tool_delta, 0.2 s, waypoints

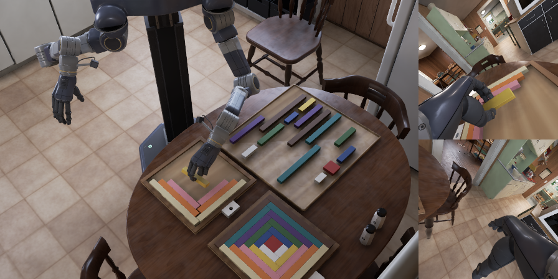R -556 1170 1152, 0 100 0, -28 0 -96, 96, tips 15 -12 123, 21 106 124, 4 106 125, -13 107 122, -28 104 102. L -115 1365 982, -22 95 -24, 58 33 74, 18, tips 15 -30 124, 23 -63 125, 7 -64 125, -10 -43 56, -22 -42 51. Base. Camera 1434, -4 76 65, 100 5 0

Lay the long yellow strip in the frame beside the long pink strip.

R500500500 L502483511503502511485t502482494i499510497m499508497r500500500l501501501 B500500500
